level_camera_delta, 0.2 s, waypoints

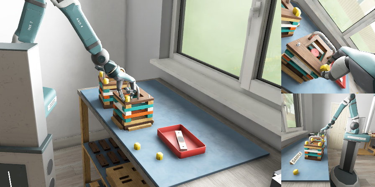R -45 539 1252, 9 99 -9, 90 -5 43, 12, tips 14 27 125, 16 63 125, 7 43 73. Base. Camera 714, 1 38 92, 100 -3 0

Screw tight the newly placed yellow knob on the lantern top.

R500499499535546508488t502512497i502489497m500500498 B500500500
